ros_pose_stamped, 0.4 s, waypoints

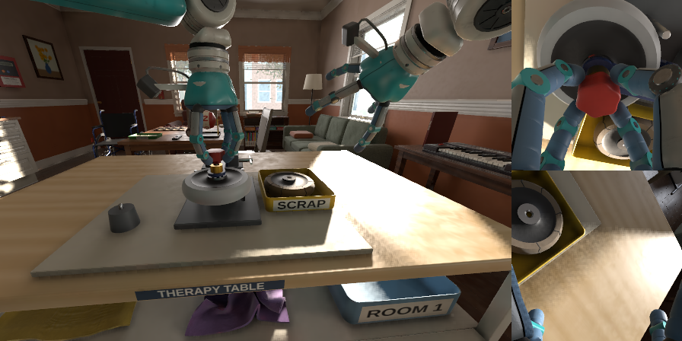R 547 -235 210, 76 23 -60, 29 -96 0, 126, tips 0 -82 118, 82 0 118, 0 82 118, -81 0 118. L 500 17 143, -2 0 -100, 51 86 -1, 31, tips 0 23 123, 21 0 124, 0 -21 123, -23 0 123. Camera 169 -12 233, 93 -12 -35, -13 -99 0
right_pose: {position: {x: 0.5473, y: -0.2352, z: 0.2095}, orientation: {x: -0.885, y: -0.129, z: -0.442, w: 0.067}}
right_gripper: {position: 0.1261}
right_thumb: {thumb_x: 0.0000, thumb_y: -0.0818, thumb_z: 0.1177}
right_index: {index_x: 0.0820, index_y: 0.0000, index_z: 0.1176}
right_middle: {middle_x: 0.0000, middle_y: 0.0818, middle_z: 0.1176}
right_ring: {ring_x: -0.0815, ring_y: 0.0000, ring_z: 0.1180}
left_pose: {position: {x: 0.4998, y: 0.0165, z: 0.1426}, orientation: {x: -0.267, y: -0.964, z: 0.003, w: 0.009}}
left_gripper: {position: 0.0307}
left_thumb: {thumb_x: 0.0000, thumb_y: 0.0231, thumb_z: 0.1235}
left_index: {index_x: 0.0214, index_y: 0.0000, index_z: 0.1239}
left_middle: {middle_x: 0.0000, middle_y: -0.0210, middle_z: 0.1232}
left_ring: {ring_x: -0.0229, ring_y: 0.0000, ring_z: 0.1232}

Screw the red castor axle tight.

right_pose: {position: {x: 0.5481, y: -0.2357, z: 0.2095}, orientation: {x: -0.885, y: -0.129, z: -0.442, w: 0.067}}
right_thumb: {thumb_x: 0.0000, thumb_y: -0.0821, thumb_z: 0.1176}
right_index: {index_x: 0.0820, index_y: 0.0000, index_z: 0.1177}
right_middle: {middle_x: 0.0000, middle_y: 0.0828, middle_z: 0.1166}
right_ring: {ring_x: -0.0811, ring_y: 0.0000, ring_z: 0.1180}
left_pose: {position: {x: 0.5003, y: 0.0167, z: 0.1427}, orientation: {x: -0.681, y: -0.732, z: 0.005, w: 0.006}}
left_gripper: {position: 0.0129}
left_thumb: {thumb_x: 0.0000, thumb_y: 0.0050, thumb_z: 0.1163}
left_index: {index_x: 0.0007, index_y: 0.0000, index_z: 0.1129}
left_middle: {middle_x: 0.0000, middle_y: -0.0033, middle_z: 0.1136}
left_ring: {ring_x: -0.0028, ring_y: 0.0000, ring_z: 0.1134}
